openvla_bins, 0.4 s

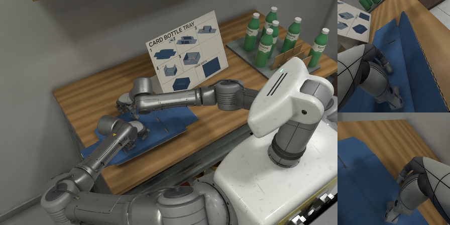R -183 18 1449, 8 71 70, -81 -36 46, 25, tips 15 22 122, 17 80 124, 7 47 80, -11 44 71. L -128 132 1359, 0 65 76, -68 56 -48, 20, tips 16 -26 119, 18 -76 120, 7 -47 77, -11 -44 68. Base. Camera 1115, 1 -66 -75

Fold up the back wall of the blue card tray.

140 123 101 129 114 113 61 128 128 128 128 128 128 128 128 128 128 128 128 128 128 128 128 128 128 57 128 128 128 128 128 128 128 128 128 128 128 128 128 128 128
